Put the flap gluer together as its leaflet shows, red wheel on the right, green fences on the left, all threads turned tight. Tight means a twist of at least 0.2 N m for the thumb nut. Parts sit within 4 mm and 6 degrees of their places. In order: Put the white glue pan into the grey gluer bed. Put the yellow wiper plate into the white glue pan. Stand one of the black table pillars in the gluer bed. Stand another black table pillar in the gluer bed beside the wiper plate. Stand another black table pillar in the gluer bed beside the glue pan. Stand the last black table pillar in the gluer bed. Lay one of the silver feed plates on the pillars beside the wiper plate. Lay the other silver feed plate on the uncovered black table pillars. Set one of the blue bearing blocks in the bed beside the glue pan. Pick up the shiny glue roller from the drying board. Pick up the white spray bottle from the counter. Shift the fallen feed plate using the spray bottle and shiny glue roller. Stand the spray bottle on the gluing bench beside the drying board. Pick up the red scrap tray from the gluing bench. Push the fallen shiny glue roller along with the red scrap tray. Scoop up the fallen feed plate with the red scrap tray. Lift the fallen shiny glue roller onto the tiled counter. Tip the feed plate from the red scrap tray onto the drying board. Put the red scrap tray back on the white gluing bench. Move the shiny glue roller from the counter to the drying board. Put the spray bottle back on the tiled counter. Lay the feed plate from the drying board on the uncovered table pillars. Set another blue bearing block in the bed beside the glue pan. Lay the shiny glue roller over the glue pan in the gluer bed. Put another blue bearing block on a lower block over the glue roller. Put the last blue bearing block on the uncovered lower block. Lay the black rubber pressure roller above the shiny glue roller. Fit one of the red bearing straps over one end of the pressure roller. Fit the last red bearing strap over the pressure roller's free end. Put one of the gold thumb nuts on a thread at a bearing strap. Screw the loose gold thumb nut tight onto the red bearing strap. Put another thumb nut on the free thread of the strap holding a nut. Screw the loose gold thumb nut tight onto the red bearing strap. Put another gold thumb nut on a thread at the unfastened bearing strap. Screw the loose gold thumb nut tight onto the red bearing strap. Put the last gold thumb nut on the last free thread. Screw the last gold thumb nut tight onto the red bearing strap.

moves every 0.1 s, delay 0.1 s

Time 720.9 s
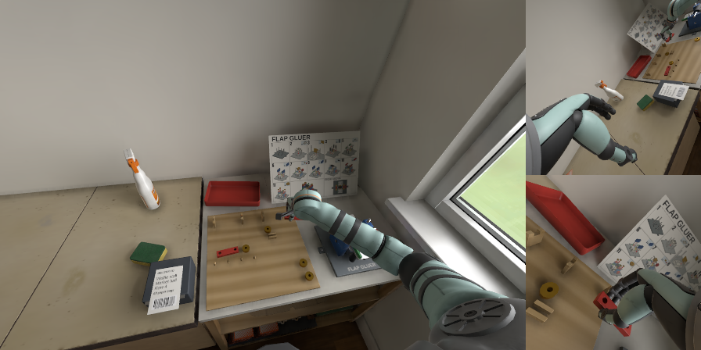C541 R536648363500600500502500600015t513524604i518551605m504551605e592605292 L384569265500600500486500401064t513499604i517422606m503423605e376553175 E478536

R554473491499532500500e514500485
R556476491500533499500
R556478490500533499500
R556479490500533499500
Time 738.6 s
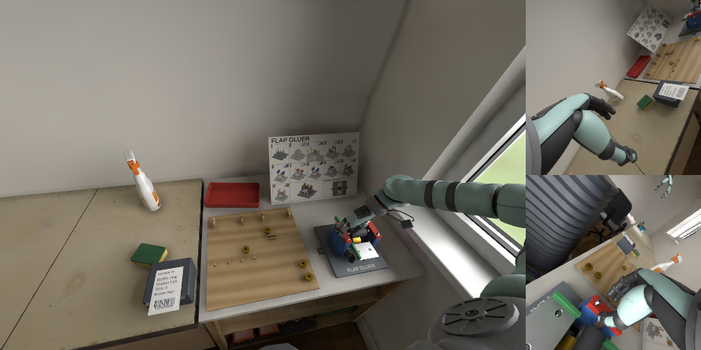C541 R576637339497600502402497482027t512519605i518559605m503559605e621551290 L384570265500600500486500401064t513499604i517422606m503423605e376553175 E478536

R473505488499500500500i500506500
R465521486499499499500
R462531485
R462535485500500499500e489529515
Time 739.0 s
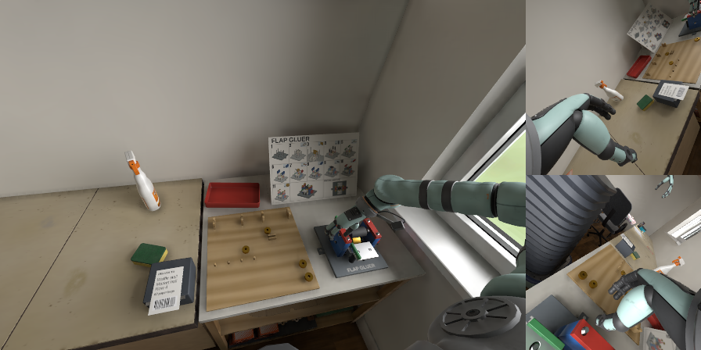C541 R565639335498600501402498482039t512514605i518565605m503565605e620553292 L384570266500600500486500401064t513499604i517422606m503423605e376553176 E478536

R463536484e487529515
R466532486500500500500
R472525488500500500500
R480519490
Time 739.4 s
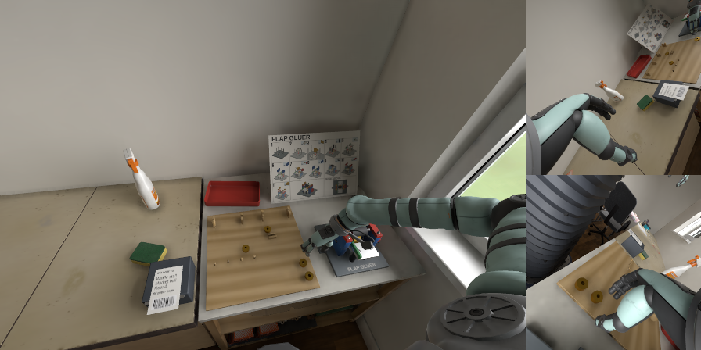C541 R549653328499600500402499482040t512513605i518566605m503566605e615565297 L384569265500600500486500401064t513499604i517422606m503423605e376553175 E478536

R488512494
R495507497500500500500
R499504499
hold
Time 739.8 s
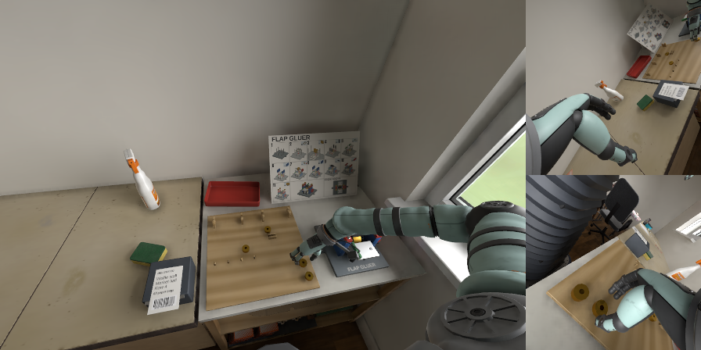C541 R543660326500600500402500482040t512513605i518566605m503566605e612571299 L384569265500600500486500401064t513499604i517422606m503423605e376553175 E478536

R501499499
R501499499
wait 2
R500504499
R500509499
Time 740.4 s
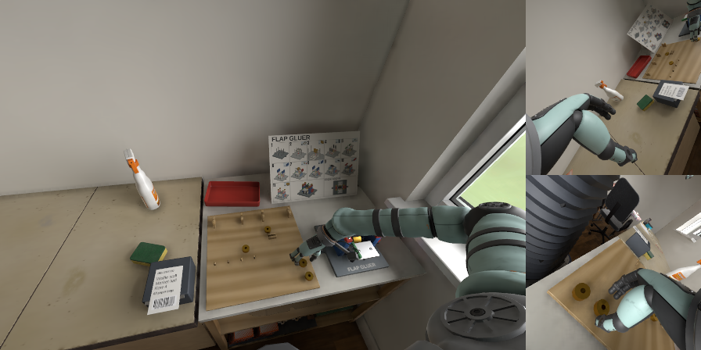C541 R543661326500600500402500482040t512513605i518566605m503566605e611572299 L384569265500600500486500401064t513499604i517422606m503423605e376553175 E478536

R501510499
R501508499t500504500i500497500m500498500
R500504499t500506500i500495500m500495500
Rt500506500i500495500
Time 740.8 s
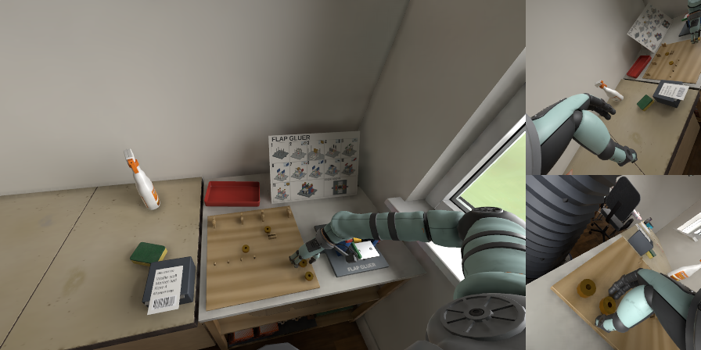C541 R543665326499600500402499482039t512514605i518565605m503566605e610575299 L384569265500600500486500401064t513499604i517422606m503423605e376553175 E478536

Rt500505500i500495500m500495500
Rt500505500i500495500m500495500
Rt500504500i500495500m500495500
Rt500505500i500495500m500495500
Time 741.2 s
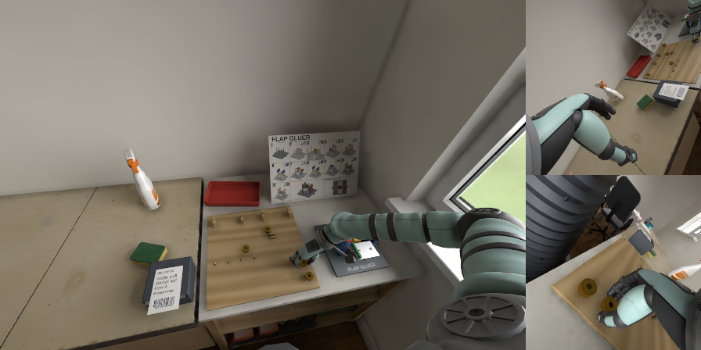C541 R543666326500600500402500482026t513520605i518559605m503559605e610576299 L384569265500600500486500401064t513499604i517422606m503423605e376553175 E478536

Rt500505500i500495500m500495500
Rt500501500i500499500m500501500
Rt500506498i500497499m500499499
Rt501510497i500495498m500498499
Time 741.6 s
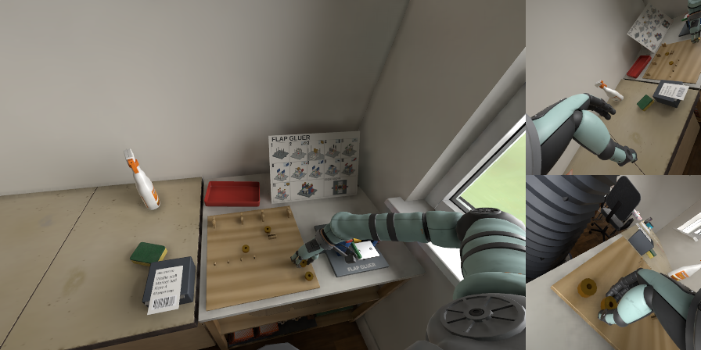C541 R543666326500600500402500482021t513522605i518555606m503556606e610576299 L384569265500600500486500401064t513499604i517422606m503423605e376553175 E478536

Rt501512497i499493498m500496499
R501497500t501510497
R501491500t501511497i499493498m500495499
R501482499
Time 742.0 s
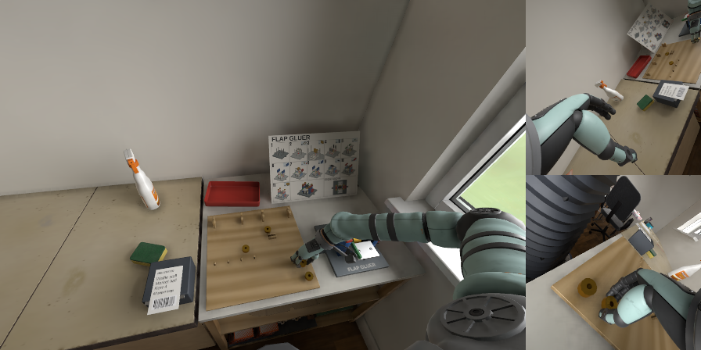C541 R543666326500600500402500482019t513524604i518555605m503556605e610575299 L384569265500600500486500401064t513499604i517422606m503423605e376553175 E478536

R504471500500499500500
R510461502
R524459505500497500500e513465493
R538462508500495500500
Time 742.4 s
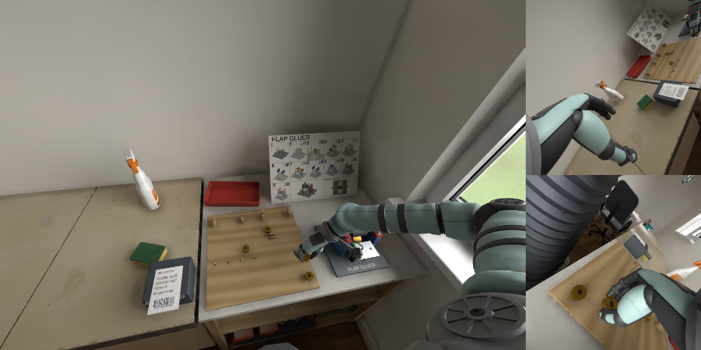C541 R545654326500600500402500481019t513524604i517555605m503556605e614566298 L384569265500600500486500401064t513499604i517422606m503423605e376553175 E478536

R546466511500494500500
R550471511499494500500
R552474512499494500500
R553475513500493500500
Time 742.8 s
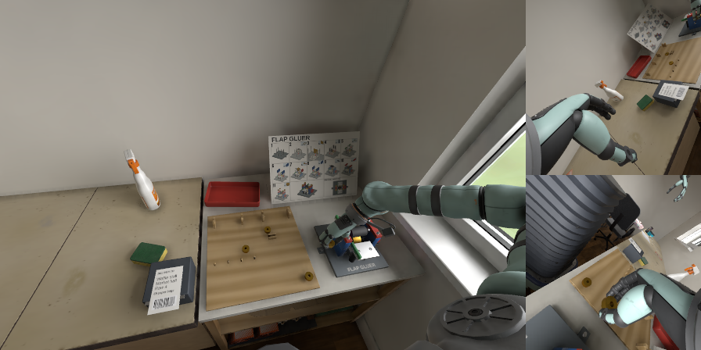C541 R564639331500600500404500473019t513524604i517555605m503556605e619552292 L384569265500600500486500401064t513499604i517422606m503423605e376553175 E478536

R550478512500494500500t500510497
R546480511500494500500e504498493
R546483512500494499500e506513491
R549488511500494499500e506525492
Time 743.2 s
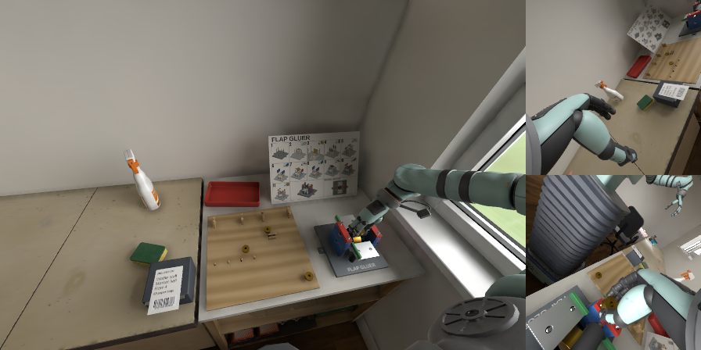C541 R585629336499600500407499464019t513524604i517555605m503556605e622547288 L384569265500600500486500401064t513499604i517422606m503423605e376553175 E478536

R543499509500495500500e503532495
R530513505500497499500e499533501
R516519502e497531502
R506518500e497524501
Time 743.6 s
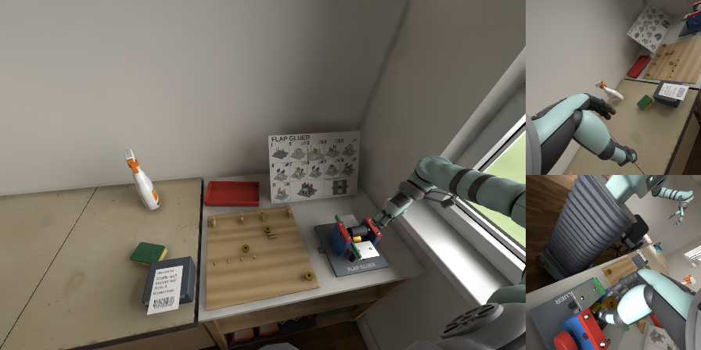C541 R603629340499600500410499457019t513524604i517555605m503556605e623559286 L384569265500600500486500401064t513499604i517422606m503423605e376553175 E478536

R501512499
R500504499
hold
hold
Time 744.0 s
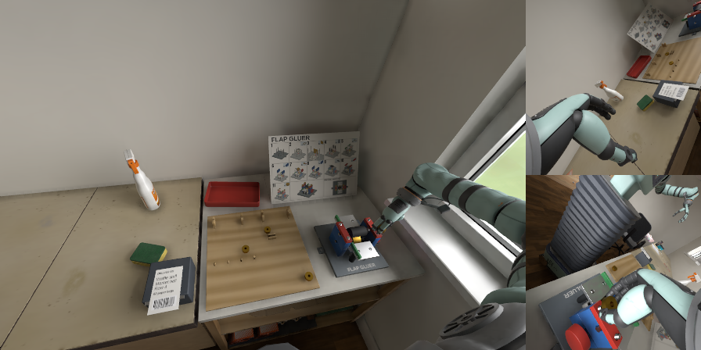C541 R605635341500600500410500457019t513524604i517555605m503556605e622566286 L384569265500600500486500401064t513499604i517422606m503423605e376553175 E478536

Rt499510498m501495498
Re500509498
R499498499e499522494
Re497530492
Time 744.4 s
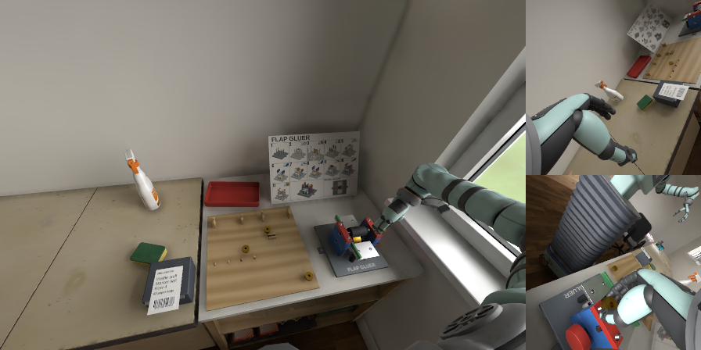C541 R604635341500600500410500457019t512523605i517555605m504556605e622567286 L384569265500600500486500401064t513499604i517422606m503423605e376553175 E478536

Re493534493
Re490534496
Re487533498
Re484532500
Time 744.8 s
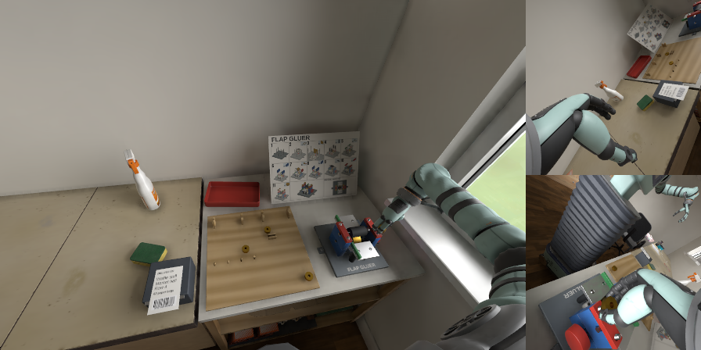C541 R604635341500600500410500457019t512523605i517554605m504556605e619581283 L384569265500600500486500401064t513499604i517422606m503423605e376553175 E478536

R500499499e482528503
Re482524504
Re484518505
Rt501511497m500496498
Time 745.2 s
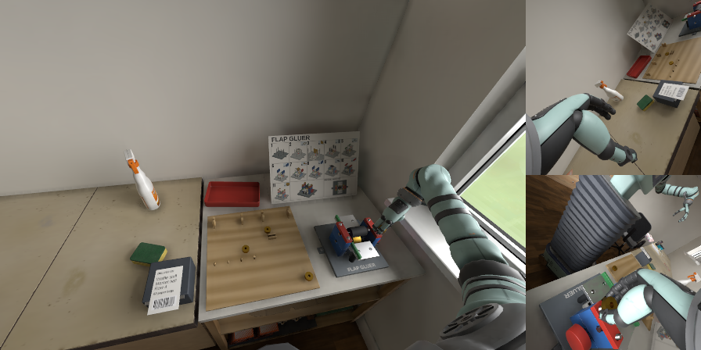C541 R605635341500600500410500457019t512523605i517554605m504556605e612594283 L384569265500600500486500401064t513499604i517422606m503423605e376553175 E478536

hold
hold
hold
hold
hold
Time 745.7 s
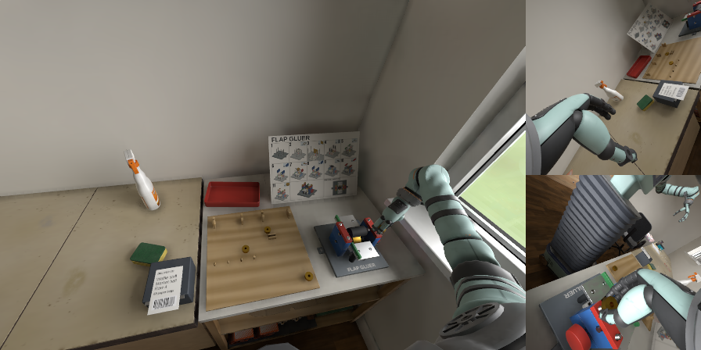C541 R604635341500600500410500457019t512523605i517554605m503556605e610596284 L384569265500600500486500401064t513499604i517422606m503423605e376553175 E478536

hold
R501500499501500500500
R501502498
R500503498501500500500
R500503499e500502499
R500503499e501500500
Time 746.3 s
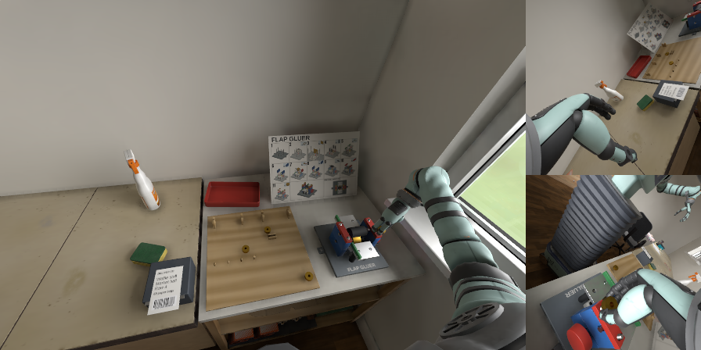C541 R605637341500600501410501457019t512523605i517554605m503556605e609597283 L384569265500600500486500401064t513499604i517422606m503423605e376553175 E478536

R500502499500501500500e501500499
R500501499500508500500e502501495
R500499499500516500500
R499499499500529500500e503510479
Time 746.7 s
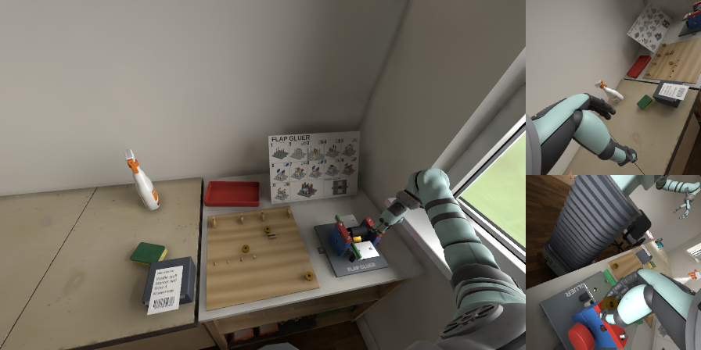C541 R605638340500600501408501462019t512524605i517555605m503556605e610597282 L384569265500600500486500401064t513499604i517422606m503423605e376553175 E478536

R499499499501539500500
R500499499501537500500t502511497i500495499
R500499499500529501500
R500499499500516501500
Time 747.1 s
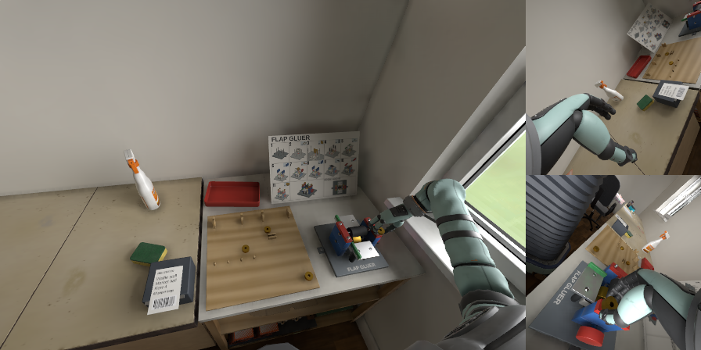C541 R604638341501600501401501511019t512524605i517555605m503556605e610603271 L384569265500600500486500401064t513499604i517422606m503423605e376553175 E478536

hold
hold
hold
hold
hold
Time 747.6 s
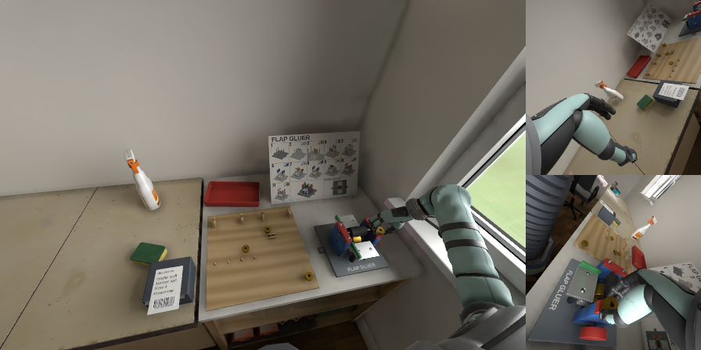C541 R604638340501600501403500525019t512524604i518555605m503556605e610605268 L384569265500600500486500401064t513499604i517422606m503423605e376553175 E478536

hold
Rt501505499i500497499m500497499
Rt499500500i500499500m500499500
Rt500499500i500501500m500501500
Rt500499500i500502500m500502500
Rt500498500i500503500m500503500
Rt500497500i500503500m500503500
Rt500497500i500503500m500503500
Rt501497500m500501500
Ri500502500
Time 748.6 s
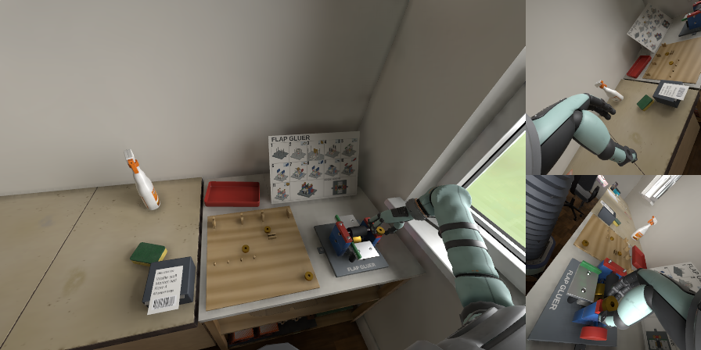C541 R604638340501600501403500525028t511520605i518559605m503561605e609605268 L384569265500600500486500401064t513499604i517422606m503423605e376553175 E478536

hold
R499499501
R496500503499500501500
R492500500e495504502
R490499492
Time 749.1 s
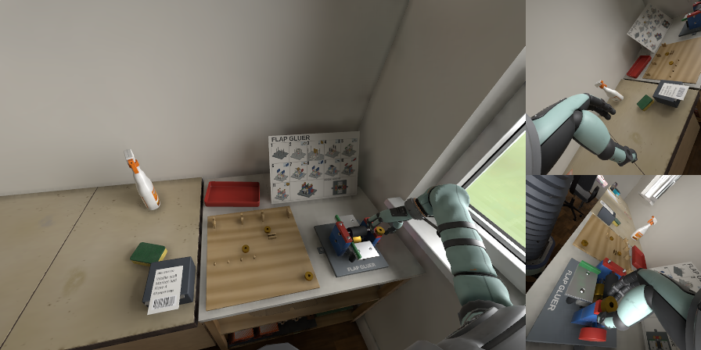C541 R603638341500600500403500525030t512518605i518561605m503561605e609605269 L384569265500600500486500401064t513499604i517422606m503423605e376553175 E478536

R487499490
R482498495t501505499
R483498504t501507499
R488499514t500508499
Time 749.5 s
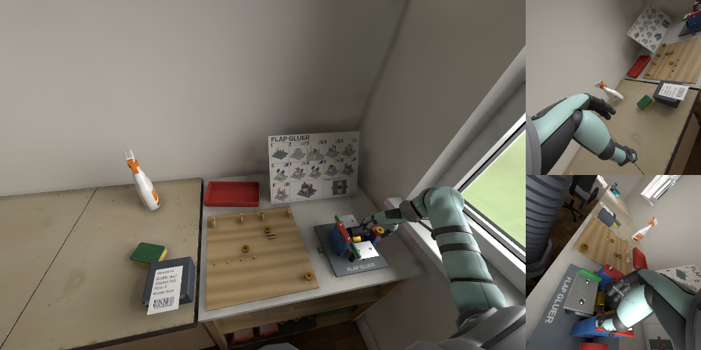C541 R597639339500600500403500525035t513513605i518561605m503561605e607607267 L384569265500600500486500401064t513499604i517422606m503423605e375553176 E478536

R497499519t498507499
R508499518t495504499
R516500511t493500500
R520500501t493495501e502497504
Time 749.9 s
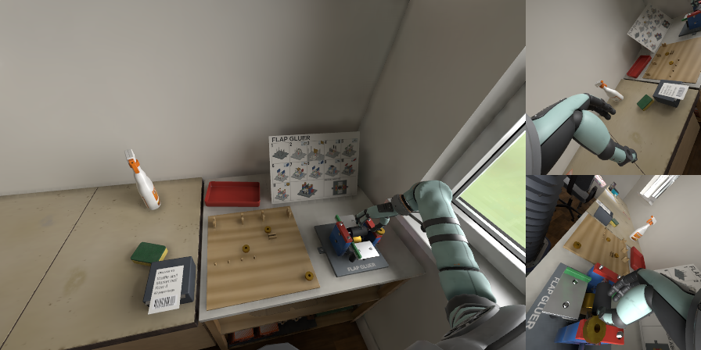C541 R596638345500600500403500525022t517525603i518561605m503560605e607606273 L384569265500600500486500401064t513499604i517422606m503423605e376553176 E478536

R518500492t495492502
R512500485t499489502
R504499482t502490502
R496499482t507492501
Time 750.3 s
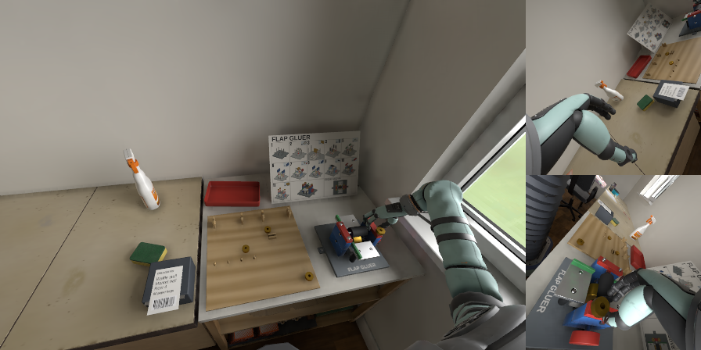C541 R602638343500600500403500525026t505521604i518561605m503561605e608605271 L384569265500600500486500401064t513499604i517422606m503423605e376553175 E478536

R488499487t509497501
R482498495t508502500
R483498505t505504500
R488499514t502506499
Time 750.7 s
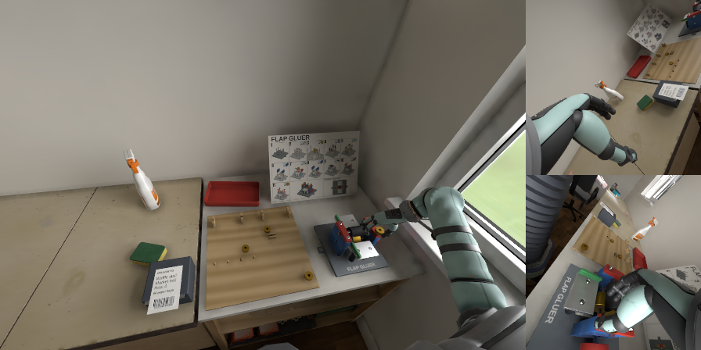C541 R598638339500600500403500525036t513512605i518561605m503560605e608607267 L384569265500600500486500401064t513499604i517422606m503423605e376553176 E478536

R497499518t499506499e492499519
R509499518t495506499
R517500511t494501500
R521501501t492495501
